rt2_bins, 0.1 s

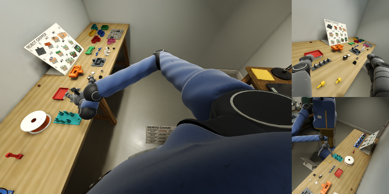R 722 91 1019, 97 5 -26, 9 -98 16, 152, tips 0 -92 177, 15 90 178, -15 90 178. Base. Camera 120 -40 1555, 50 -29 -82, -50 -87 0

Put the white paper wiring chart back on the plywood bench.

0 128 128 128 128 128 128 0 128 128 128 128 128 128 128 128 128 134 127 116
